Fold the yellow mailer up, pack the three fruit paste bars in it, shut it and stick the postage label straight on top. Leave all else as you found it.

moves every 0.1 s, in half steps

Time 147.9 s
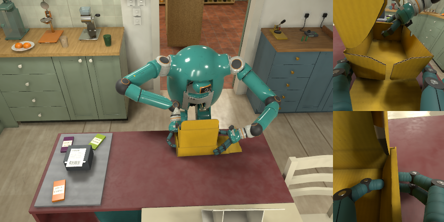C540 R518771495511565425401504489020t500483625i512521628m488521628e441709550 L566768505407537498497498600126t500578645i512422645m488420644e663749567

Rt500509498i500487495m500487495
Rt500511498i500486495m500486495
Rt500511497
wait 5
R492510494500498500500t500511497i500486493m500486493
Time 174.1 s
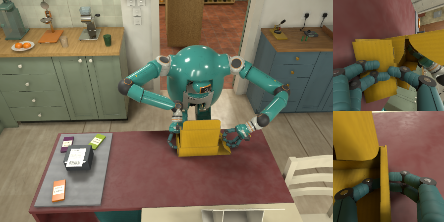C540 R516773494501571429400498496003t500486629i512506630m488507630e445707547 L578765503414549484449415515003t500507630i512476630m488496630e674734572

L461490495489508536500t500490492i500512496m500510494
L462496496489508536500t500486487i500516493m500514490
L469500498491510538500t500487490i500512495m500512492
L477500499492510536500t500489493i500507498
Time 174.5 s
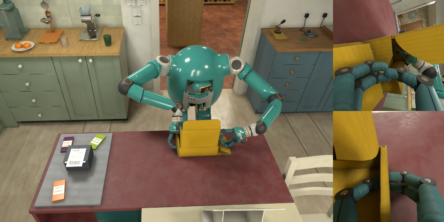C540 R516773494501571429400498496003t500486629i512506630m488507630e445707547 L571763503405527487471407523000t500501624i512490625m488499628e668748573

L487502498496504522500t500491495i500502501m500509495
L496504498500502508500t500495497i500499502m500506497
L499504499t500498499i500497502m500503498
Lt500502501i500495503m500499500
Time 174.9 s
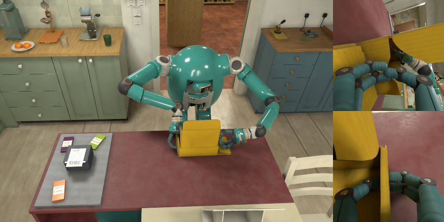C540 R516773494501571429400498496003t500486629i512506630m488507630e445707547 L570763503402517489480405525000t500501626i512489627m488499629e665754574

L500502500501500499500t500504502i500494503m500498501
L514488504504498486500t500509503i500493503m500492502
L531474507507498472500t500518503i500491502m500484502
L538468506506496465500t500522503i500490501m500479501
